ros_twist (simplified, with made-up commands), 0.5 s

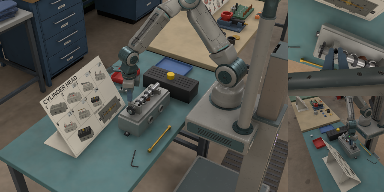R 436 286 166, 0 0 -100, 46 -89 0, 8. Camera -290 1296 1144, 43 -66 -61, -84 -54 0

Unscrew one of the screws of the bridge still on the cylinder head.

twist: {linear: {x: -0.004, y: 0.000, z: -0.010}, angular: {x: 0.00, y: -0.01, z: 0.48}}
gripper: {position: 0.022}
